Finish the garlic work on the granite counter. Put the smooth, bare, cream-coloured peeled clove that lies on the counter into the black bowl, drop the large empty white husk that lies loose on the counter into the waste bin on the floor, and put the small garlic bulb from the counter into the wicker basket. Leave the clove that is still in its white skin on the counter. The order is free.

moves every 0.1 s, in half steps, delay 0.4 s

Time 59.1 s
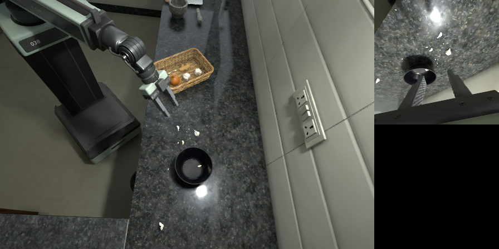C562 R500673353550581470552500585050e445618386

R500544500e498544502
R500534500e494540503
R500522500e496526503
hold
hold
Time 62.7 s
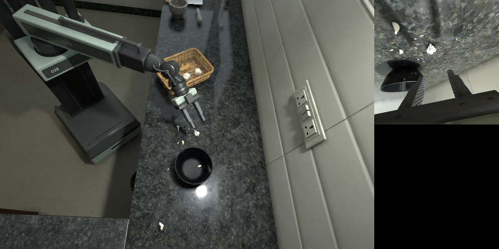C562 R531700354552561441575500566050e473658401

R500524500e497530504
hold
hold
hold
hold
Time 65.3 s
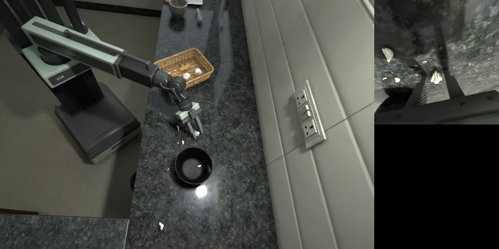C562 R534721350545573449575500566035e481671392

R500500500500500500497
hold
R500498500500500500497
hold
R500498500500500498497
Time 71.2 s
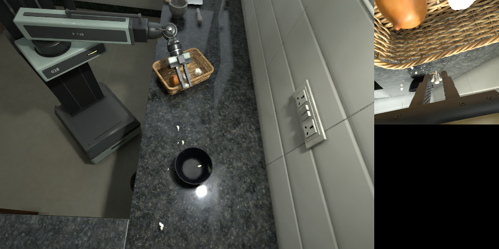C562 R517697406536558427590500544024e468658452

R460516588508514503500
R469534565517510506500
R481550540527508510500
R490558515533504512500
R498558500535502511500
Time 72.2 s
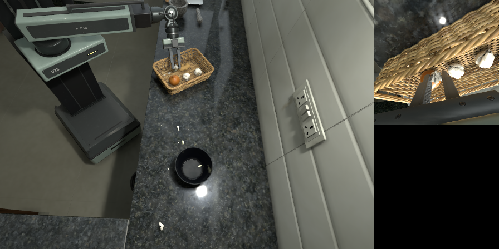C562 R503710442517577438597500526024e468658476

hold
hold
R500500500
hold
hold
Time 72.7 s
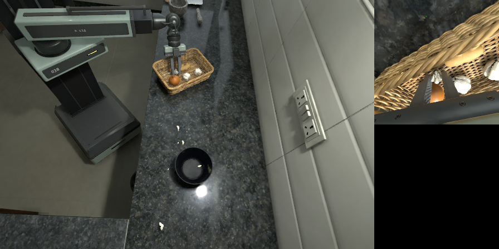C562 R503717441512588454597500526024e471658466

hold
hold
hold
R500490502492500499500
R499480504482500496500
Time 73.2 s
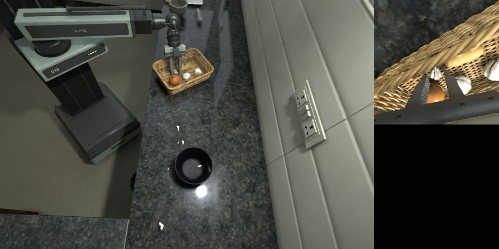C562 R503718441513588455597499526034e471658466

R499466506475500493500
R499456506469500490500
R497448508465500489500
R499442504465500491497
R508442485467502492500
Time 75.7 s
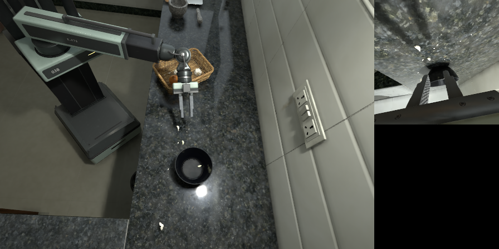C562 R518699362512559421599500515031e485659419

R497498492
hold
hold
R500502500
R500510500e502512500
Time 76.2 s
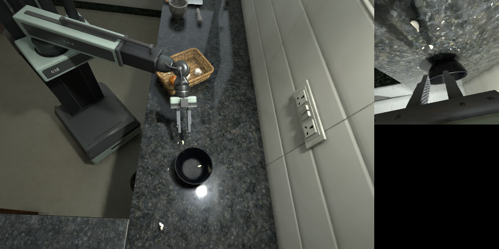C562 R515699343511561421599500514031e484658402

R500526500e502526500
R500542500e502538498
R500550500e503544496
R500548500e502544498
R500538500e502540500
R500522500e502524500
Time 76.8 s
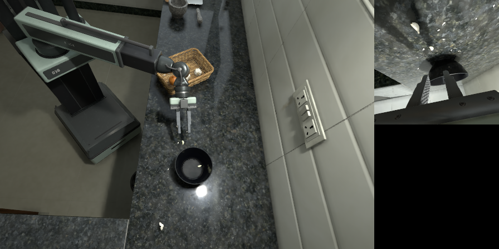C562 R515701343511560421599500514031e484661402

R500506500
hold
hold
hold
R501512492508502501497
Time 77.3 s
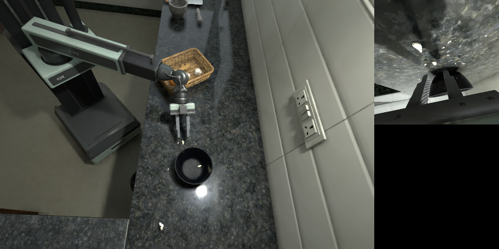C562 R515712343511560421599500514031e484672402

R502526486516502502500
R505534480520500503500
R502534482520498503500
R502528486514498502497
R501516492508500501500
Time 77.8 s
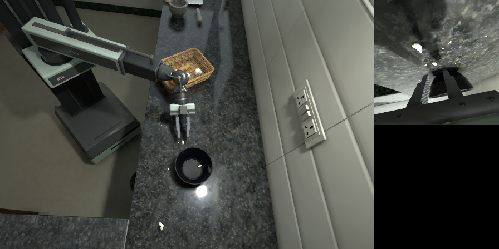C562 R515713342510562422599500513031e484672401

R501508496504500501497
R500500498502500500500
R500500500502500500497
hold
R502500500500500500497
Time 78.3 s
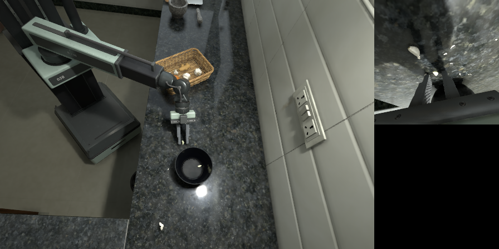C562 R516721338509572431599500513025e486672392

hold
R500500500500500500497
hold
R500500500500500500497
hold
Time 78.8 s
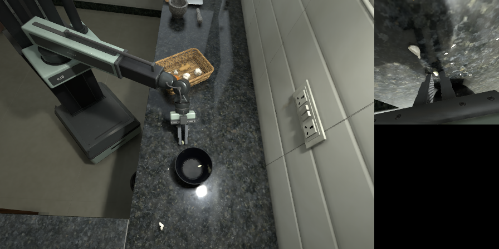C562 R516721338509573432599500513016e486672391

R500500500500500500497
hold
hold
R500496500
R500482500e500484500
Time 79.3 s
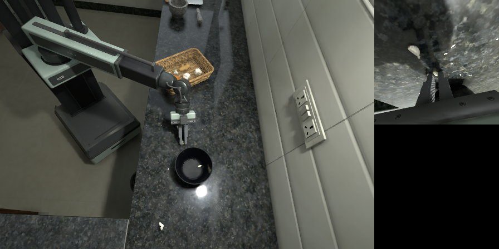C562 R516721338509573432599500513010e486672391

R500464500e500466500
R500452500e500456502
R500450500e500456502
R500456500e500456500
R500468500e500468498
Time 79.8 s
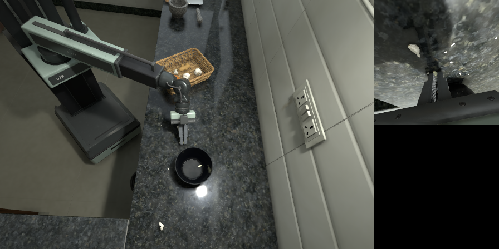C562 R516719338509573432599500513007e486670391

hold
hold
R500500498498500500500
R506492489494494499500
R509484477490486497500
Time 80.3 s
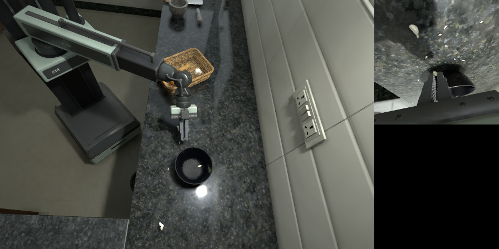C562 R516708338509573432599500513007e486658391

R513476465486478496500
R516468458482474496500
R518466452481472493500
R519468450485468494500
R521478446489466494500
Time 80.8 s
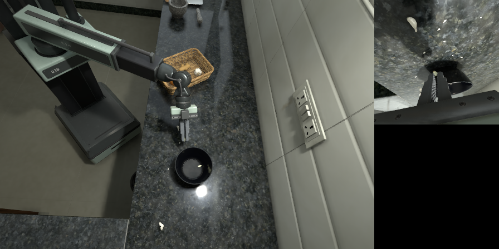C562 R517706336512571431599500517007e485658390

R522488444494466497500
R522500442500466500500
R522512444506468503500
R518530454513474510500
R512546467520482517500
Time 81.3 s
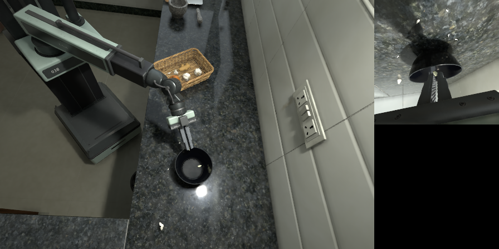C562 R522698322536560428589500545007e475658380

R509554481523492521500
R506554489525498524500
R505552493527500524500
R504546497525500524500
R504532499518500517500
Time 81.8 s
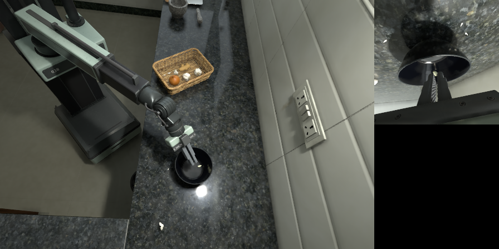C562 R527704309548568445575500566007e473658359

R502518498511500510514
R500508500505500505500
hold
hold
hold
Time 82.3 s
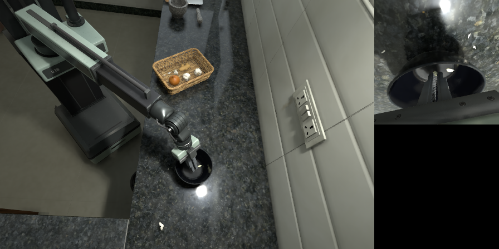C562 R528717307534587463574500567007e485658345

hold
hold
hold
R498490500495500495500
R498478502487500488500
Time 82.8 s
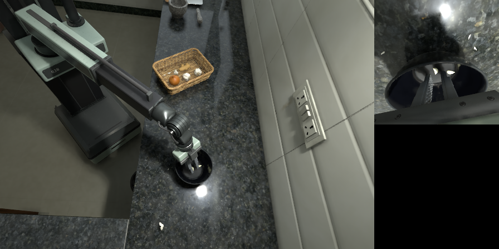C562 R528718307532588465574500567021e486658344

R495464505480500481500
R495452507475500476500
R495444505473500474500
R494440501473498474531
R490442487477492477500
R482448469481484479500
R475466446488474486500
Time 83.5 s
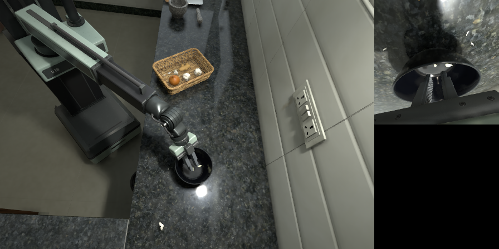C562 R527712307540580455574500567021e478658352

R469484427495468493500
R466494419498464498500
R464498421498462500500
R462496420498464500500
R462496422500464498500
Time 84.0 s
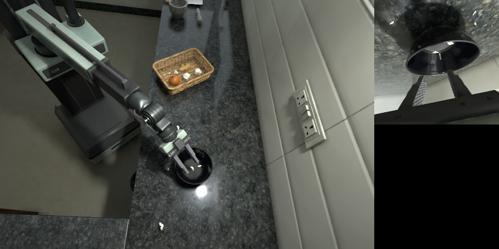C562 R524698303559559446568500574049e462658352

R460498424500462498500
R455498425500462500500
R453500425500464500500
R451500425500464500500
R449500425500464500500
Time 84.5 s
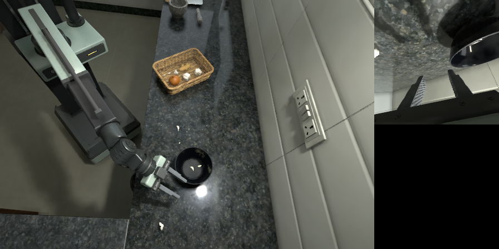C562 R514697282575557467540500592052e446658319

R449498429500466500500
R459498444500472500500
R471500462500480500500
R485500480500490500500
R495500493
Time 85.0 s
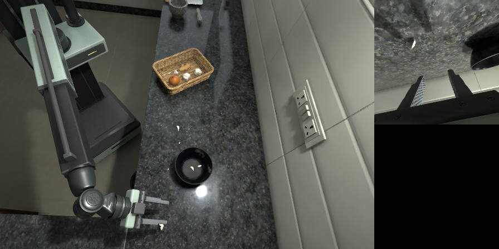C562 R501697261582557496505500600052e432658282

R498500500500500500500
hold
R500502500
R502510500e502510500
R500526500e500526498
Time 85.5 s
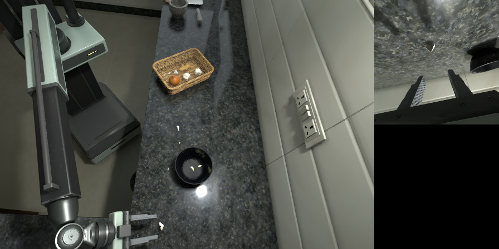C562 R492696250582556512485500599052e427658264

R500542500e502540498
R500550500e504544499
R500552500e504544499
R500546500e502544498
R500534500e498538498
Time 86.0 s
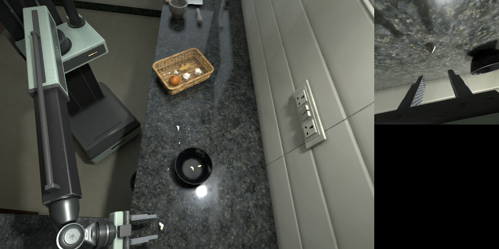C562 R492698250582556512485500599052e427661265

R500516500
hold
hold
hold
hold
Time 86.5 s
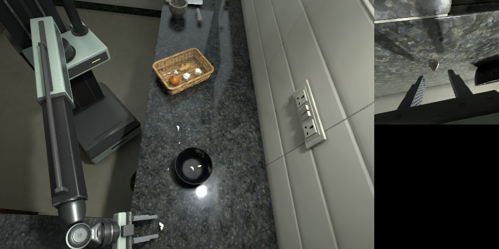C562 R492711250582557512486500599052e427673265

R508514501499500506497
R518526500498502514500
R526534499498504518500
R526534501497504520500
R518528500498502514497
R512516502499502508500
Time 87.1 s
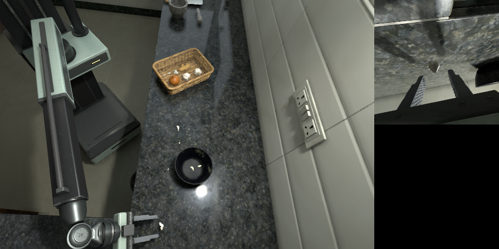C562 R493713250581558512486500599052e428674265

R506506501497502504497
hold
R498500500500500502497
hold
R500498500500500502497
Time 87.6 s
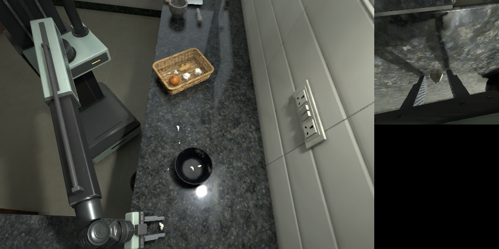C562 R498720250572569509488499599046e438674266

hold
R500500500500500500497
hold
R500500500500500500497
hold
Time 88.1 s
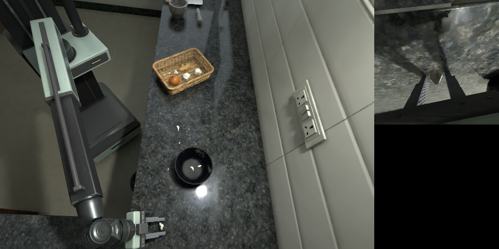C562 R498720250572569508489500599037e439674266

R500500500500500498497
hold
R498500500500500500497
hold
R500500500500500500497
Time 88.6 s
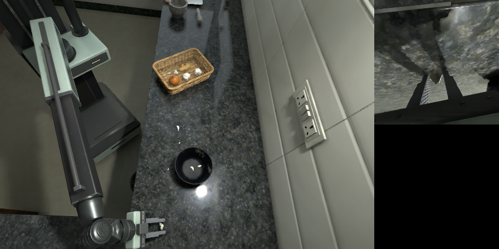C562 R499720250571570508489500599031e439673266

hold
hold
hold
hold
hold
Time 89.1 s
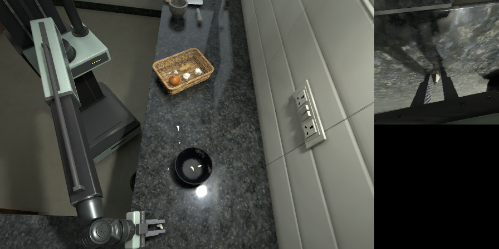C562 R498720250572569508489500599022e439674266

hold
R500500500500500500497
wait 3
R500500500500500500497
hold
R500500500500500500497
hold
R500500500500500500497
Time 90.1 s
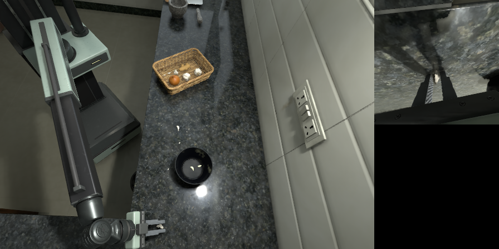C562 R498720250572569508489500599016e439674266

hold
hold
R500500500500500500496
R500500500500500500509
hold
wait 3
